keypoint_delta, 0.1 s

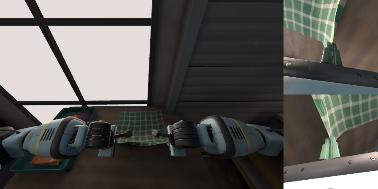R 136 478 222, -1 95 32, 0 -32 95, 2. L -134 478 221, -1 94 33, -1 33 -94, 3. Base. Head 0 38. Camera 554, 0 61 79, 100 0 0

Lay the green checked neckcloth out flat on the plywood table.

R500521493500506470500509480 L499521493500504478500511471 B500500500
